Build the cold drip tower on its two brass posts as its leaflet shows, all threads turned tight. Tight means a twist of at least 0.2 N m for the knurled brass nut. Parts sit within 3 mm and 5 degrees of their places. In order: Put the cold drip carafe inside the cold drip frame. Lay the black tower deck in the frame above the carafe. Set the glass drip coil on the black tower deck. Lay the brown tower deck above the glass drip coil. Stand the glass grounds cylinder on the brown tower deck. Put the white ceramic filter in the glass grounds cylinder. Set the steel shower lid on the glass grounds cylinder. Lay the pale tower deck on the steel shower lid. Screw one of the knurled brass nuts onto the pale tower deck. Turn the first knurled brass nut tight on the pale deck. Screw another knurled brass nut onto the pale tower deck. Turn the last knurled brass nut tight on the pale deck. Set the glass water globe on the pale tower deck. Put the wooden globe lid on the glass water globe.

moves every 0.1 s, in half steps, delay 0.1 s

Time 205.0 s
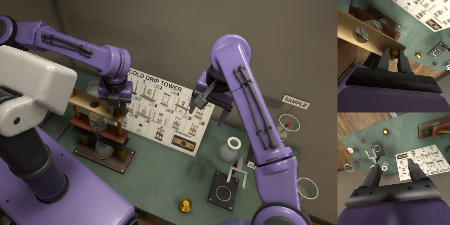C553 R540636350500600500410500544074e560610274 L475668373500600500599500484025e397622401

L500500500500490500500
hold
hold
hold
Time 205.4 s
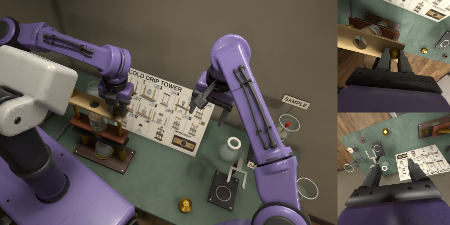C553 R540636350500600500410500544074e560610274 L475668373500600500597500477025e398624402

hold
L500500500500508500500
L500500500500516500500
L500500500500522500500
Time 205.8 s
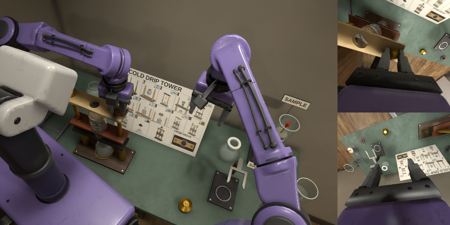C553 R540636350500600500410500544074e560610274 L475668373500600500597500477025e398624402

L500500500500524500500
L500500500500520500500
L500500500500514500500
L500500500500510500500
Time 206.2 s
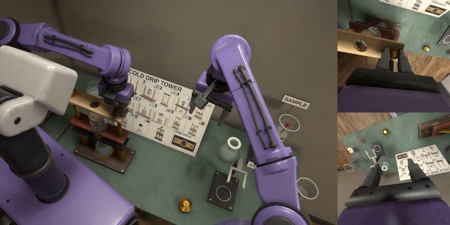C553 R540636350500600500410500544074e560610274 L475668373500600500594500465025e398625402

L500500500500508500500
L500500500500508500500
L500500500500510500500e504510505
L500500500500514500500
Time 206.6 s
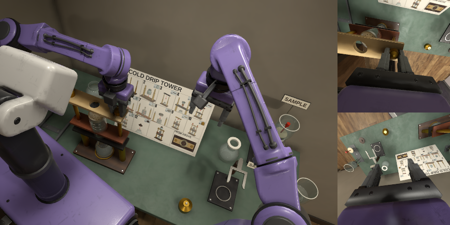C553 R540636350500600500410500544074e560610274 L475668373500600500592500461025e398625403

L500500500500520500500
L500500500500522500500
L501500498500524500500
L500500500500524500500
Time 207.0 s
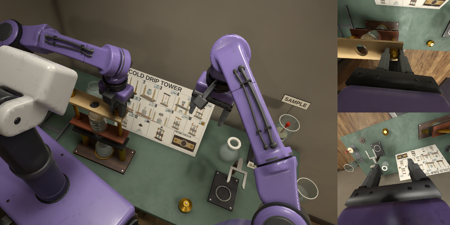C553 R540636350500600500410500544074e560610274 L476668373500600500587500450025e399627404

L500500500500522500500
L500500500500522500500
L500500500500522500500
L501500498500524500500
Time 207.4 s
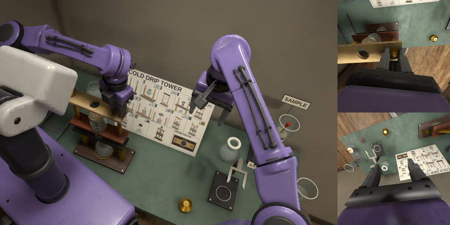C553 R540636350500600500410500544074e560610274 L476668373500600500579500439025e399628404

L500500500500522500500
L500500500500518500500
hold
hold
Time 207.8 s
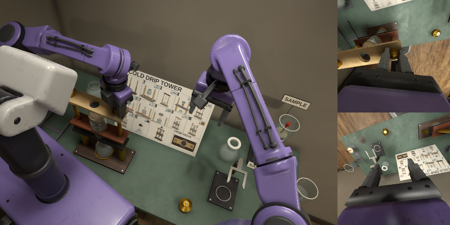C553 R540636350500600500410500544074e560610274 L476668373500600500572500431025e400629405

hold
L500500500500502500515
hold
hold
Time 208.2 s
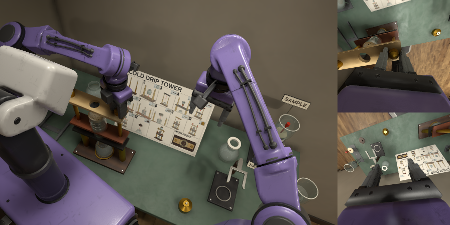C553 R540636350500600500410500544074e560610274 L476668373499600500571500430040e400629405

hold
L499496497
L499492497
L500482500500498500500
L500470507501496498500
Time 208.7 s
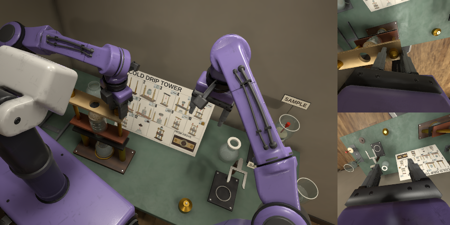C553 R540636350500600500410500544074e560610274 L476668373500600500571500429040e400629404

L500462521501486498500e491486495
L497460540502472497500
L492474560502454497500
L486494580505438496500
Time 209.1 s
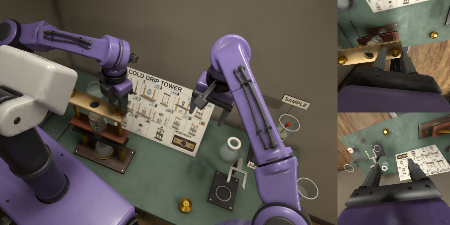C553 R540636350500600500410500544074e560610273 L475662376501600501576500435040e398626403

L475516585504424498500
L465534584502416501500e448518497
L455546576499412502532
L452552569499412502500
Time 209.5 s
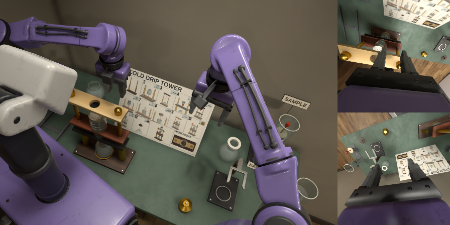C553 R540636350500600500410500544074e560610273 L471663390501600503597499474040e390627402

L452552567497410501500
L450552566497410501500
L450554566498410499500e451534492
L451556568498412499500e451538492
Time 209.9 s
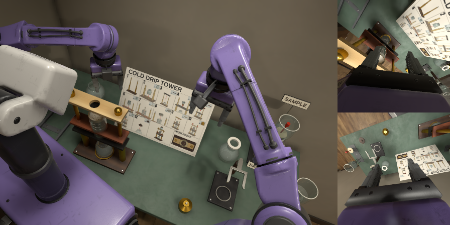C553 R540636350500600500410500544074e560610273 L462673403500600501595500530072e380631401

L453560572498412499500e458538492
L455560576498412499500e466532491
L459562578500412500500e472528493
L459562578502412501500e480524495
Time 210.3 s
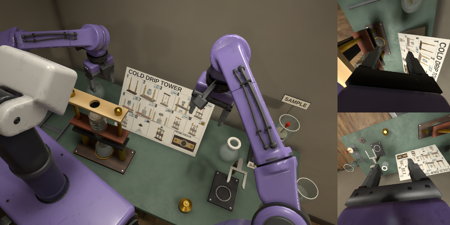C553 R540636350500600500410500544074e560610274 L454683416500600499564500577072e372638399

L460564581502410501500e481526496
L460564581502410501500
L460566581500410500500
L460564581500412500500
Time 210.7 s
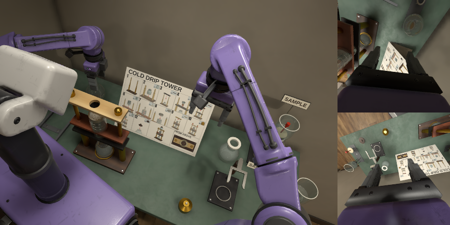C553 R540636350500600500410500544074e560610273 L446695430500600500513500599072e368643398

L462562577500416500500
L465558572502420501500
L471548562502432501500
L477534547503450499500
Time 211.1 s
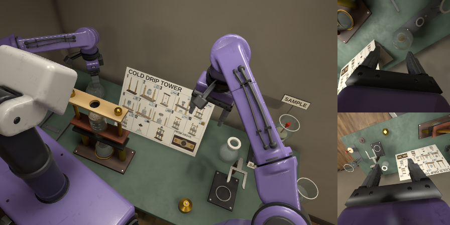C553 R540636350500600500410500544074e560610273 L439707444500600499460501592072e368645399

L487520530501470498500
L495512513501484498500
hold
L500500500
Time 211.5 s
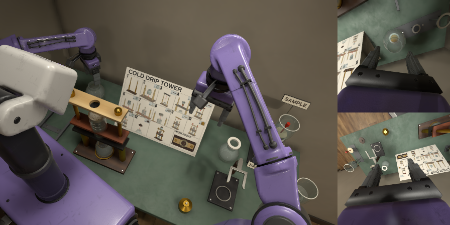C553 R540636350500600500410500544074e560610273 L435712450500600499439501579072e369645400

hold
hold
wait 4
L500508500502500501500
L500518500
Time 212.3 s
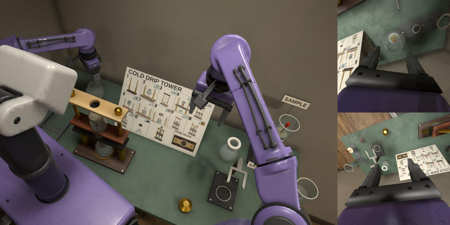C553 R540636350500600500410500544074e560610274 L435712451501600500438501579072e369645399

L498538499
L498554499499500502500
L498560499e508520507
L497554501
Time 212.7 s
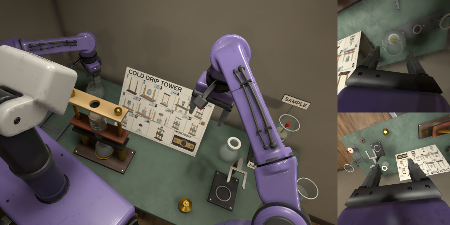C553 R540636350500600500410500544074e560610274 L435717450500600500438500579072e370646400

L497534501
L497518501
hold
hold
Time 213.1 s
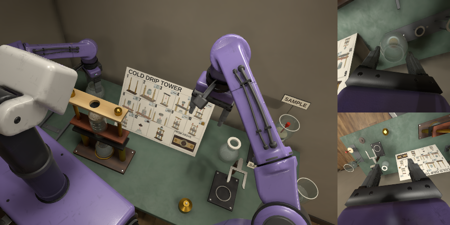C553 R540636350500600500410500544074e560610274 L435725451499600500438500579072e371649401

hold
L500498500500498500471
hold
hold
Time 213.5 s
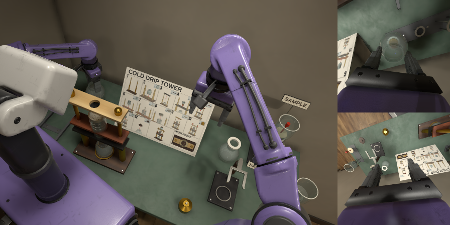C553 R540636350500600500410500544074e560610274 L435725451500600500438500578054e371649401

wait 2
L501490498
L501478498
L500454500
L500434500
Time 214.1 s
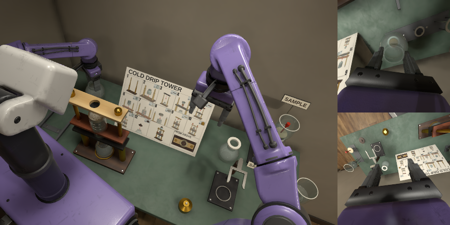C553 R540636350500600500410500544074e560610274 L435723450500600500437500578055e370649401

L501424498
L501428498
L503450499
L502472501
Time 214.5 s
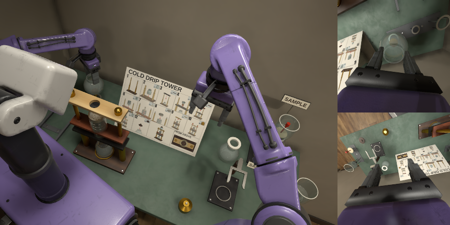C553 R540636350500600500410500544074e560610274 L435711450500600500437500578055e369646399

hold
hold
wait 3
L499496497
hold
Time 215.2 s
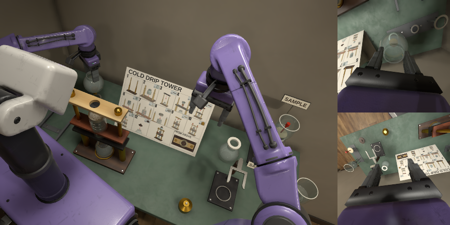C553 R540636350500600500410500544074e560610274 L435709451500600500437500578055e369645399

hold
L501498498
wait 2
L501490494
L503480488
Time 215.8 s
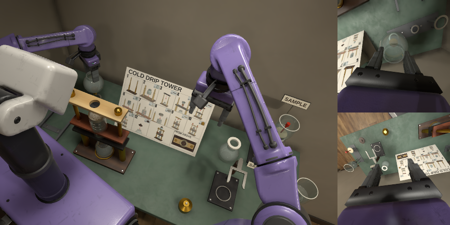C553 R540636350500600500410500544074e560610274 L435709450500600500437500578055e369645399

L507456476500496500500
L511434462500494500500
L515406446500494500500
L518388434500494500500e487480487
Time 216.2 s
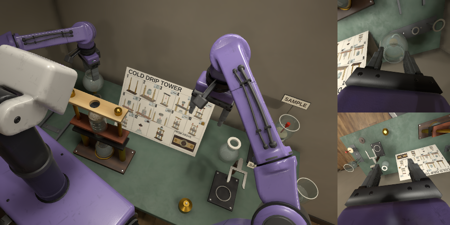C553 R540636350500600500410500544074e560610274 L436700446500600500436500576055e368643398

L522374427
L523370425
L525368426
L525368426500502500500
